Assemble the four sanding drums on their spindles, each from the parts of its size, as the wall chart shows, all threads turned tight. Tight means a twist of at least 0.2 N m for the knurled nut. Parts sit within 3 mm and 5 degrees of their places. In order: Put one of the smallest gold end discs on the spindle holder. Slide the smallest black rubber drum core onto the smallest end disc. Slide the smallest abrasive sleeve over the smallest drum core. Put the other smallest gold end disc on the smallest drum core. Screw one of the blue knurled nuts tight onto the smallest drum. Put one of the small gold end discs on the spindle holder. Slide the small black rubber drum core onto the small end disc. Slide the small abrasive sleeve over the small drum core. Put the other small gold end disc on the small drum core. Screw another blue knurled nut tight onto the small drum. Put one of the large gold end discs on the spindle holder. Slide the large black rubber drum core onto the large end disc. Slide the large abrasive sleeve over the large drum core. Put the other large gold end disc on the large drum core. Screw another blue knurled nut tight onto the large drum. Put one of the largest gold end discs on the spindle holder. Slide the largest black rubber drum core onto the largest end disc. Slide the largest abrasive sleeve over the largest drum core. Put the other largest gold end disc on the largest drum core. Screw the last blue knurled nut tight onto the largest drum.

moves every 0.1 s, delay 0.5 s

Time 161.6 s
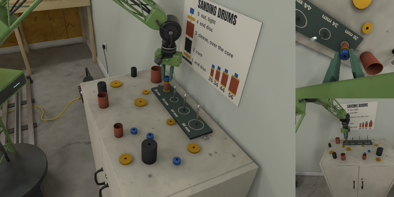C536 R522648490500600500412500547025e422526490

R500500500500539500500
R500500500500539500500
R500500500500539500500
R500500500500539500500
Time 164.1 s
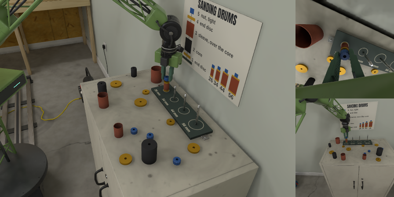C536 R522648490500600500587500451025e422526490

R500500499500460500500
R500500500500460500500
R500500500500461500500
R500500500500461500500
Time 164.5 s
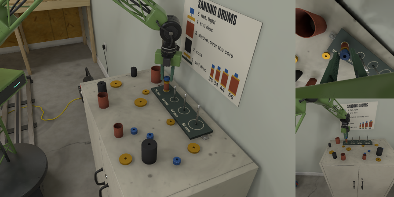C536 R522648490500600500600500492032e422526490

R500500500500461500500
R500500500500461500500
R500500500500460500500
R500500500500460500500
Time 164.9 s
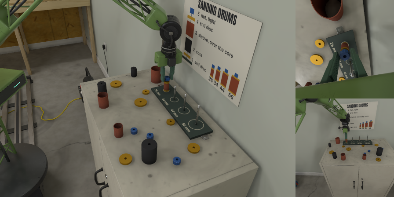C536 R522648490500600500586500551032e422526490

R500500500500461500500
R500500500500461500500
R500500500500461500500
R500500500500460500500
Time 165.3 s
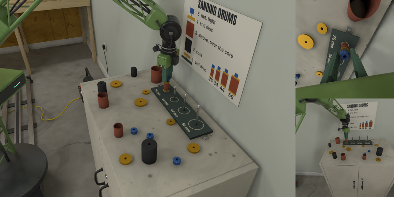C536 R522648490500600500542500591032e422526490

R500500500500460500500
R500500500500461500500
R500500500500461500500
R500500500500461500500
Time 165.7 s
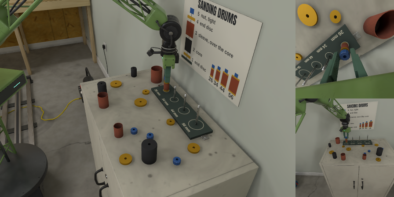C536 R522648490500600500482500598032e422526490

R500500500500461500500
R500500500500460500500
R500500500500460500500
R500500500500461500500
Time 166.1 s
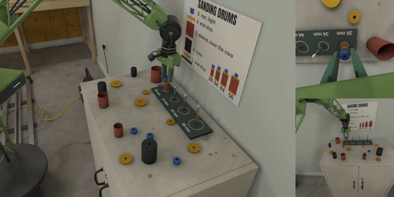C536 R522648490500600500428500570032e422526490

R500500500500461500500
R500500500500460500500
R500500500500460500500
R500500500500461500500
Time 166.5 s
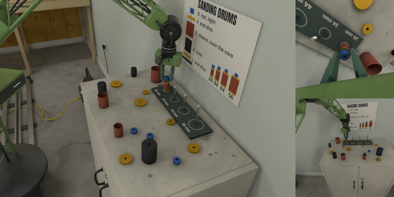C536 R522648490500600500401500516032e422526490

R500500500500465500484
R500501500500491500500
R500501500500522500500
R500500500500537500500
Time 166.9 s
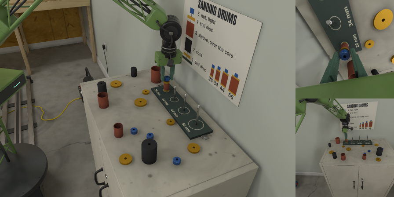C536 R522648490500600500410500456032e422527490

R500500500500540500500
R500500500500540500500
R500500500500540500500
R500500500500540500500
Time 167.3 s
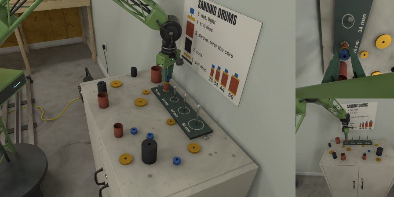C536 R522648490500600500426500433026e422527490

R500500500500539500500
R500500500500539500500
R500500500500540500500
R500500500500540500500
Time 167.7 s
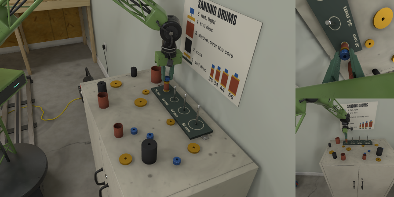C536 R522648490500600500401500488025e422527490

R500500500500539500500
R500500500500539500500
R500500500500540500500
R500500500500540500500
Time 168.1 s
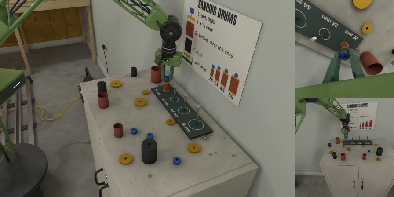C536 R522648490500600500412500547025e422526490

R500500500500539500500
R500500500500539500500
R500500500500540500500
R500500500500540501500
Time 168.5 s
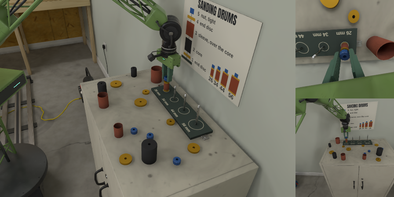C536 R522648490500600500455500589025e422526490

R500500500500539501500
R500500500500539500500
R500500500500540500500
R500500500500540500500
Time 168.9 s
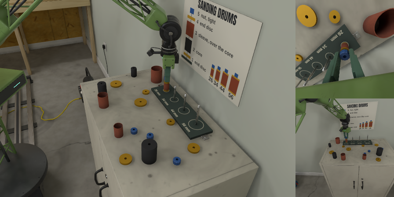C536 R522648490500600500515500599025e422526490

R500500500500539500500
R500500500499539500500
R500500500499539500500
R500500500500540500500
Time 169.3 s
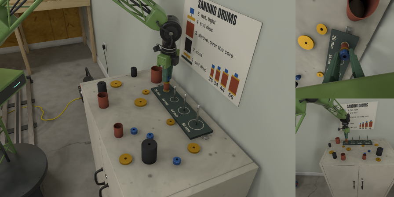C536 R522648490500600500569500572025e422527490

R500500500500540500500
R500500500500539500500
R500500500500534500500
R500500500500519500500
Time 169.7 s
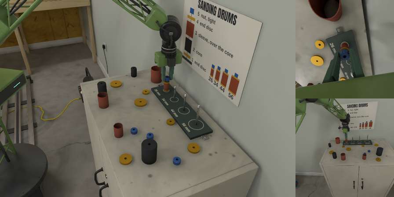C536 R522648490500600500598500520025e422526490

R500500500500506500500
hold
hold
R500500500500483500510
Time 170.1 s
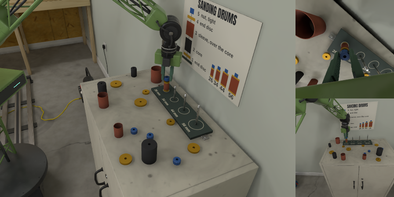C536 R522648490500600500592500461025e422527490

R500500500500466500507
R500500500500461500500
R500500500500461500500
R500500500500461500500
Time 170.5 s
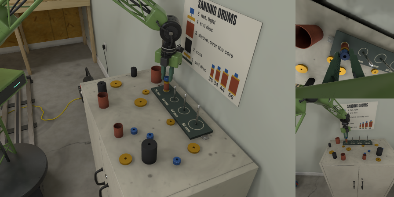C536 R522648490500600500587500451025e422527490

R500500500500461500500
R500500500500461500500
R500500500500461500500
R500500500500461500500
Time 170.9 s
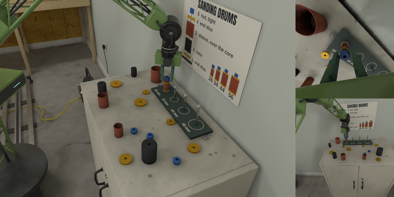C536 R522648490500600500600500497032e422526490

R500500500500461500500
R500500500500462500500
R500500500500462500500
R500500500500461500500
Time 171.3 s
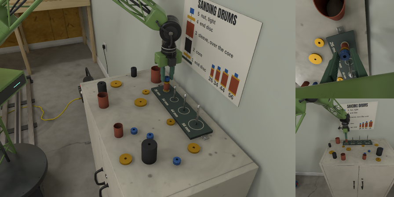C536 R522648490500600500584500555032e422526490

R500500500500461500500
R500500500500461500500
R500500500500461500500
R500500500500461500500
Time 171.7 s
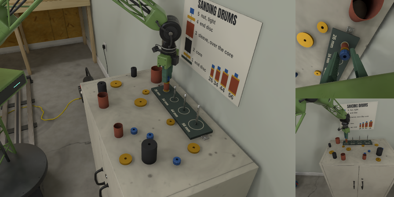C536 R522648490500600500538500592032e422526490

R500500500500461500500
R500500500500461500500
R500500500499461500500
R500500500499461500500
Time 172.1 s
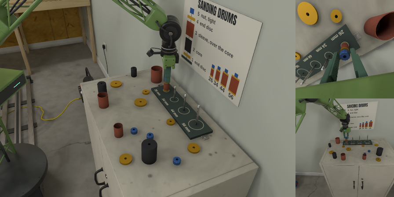C536 R522648490500600500479500598032e422526490

R500500500500461500500
R500500500500461500500
R500500500500462500500
R500500501500462500500
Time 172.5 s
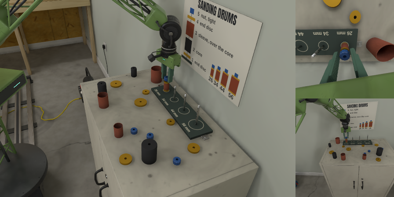C536 R522648490500600500427500568032e422526490

R500500500500461500500
R500500500500461500500
R500500500500461500500
R500500500500461500500
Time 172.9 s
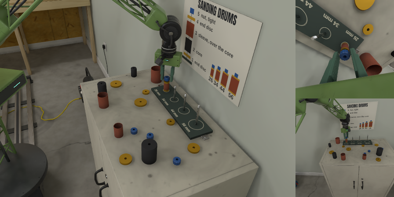C536 R522648490500600500401500514032e422526490

R500500500500474500484
R500500500500505500500
R500501500500529500500
R500500500500538500500
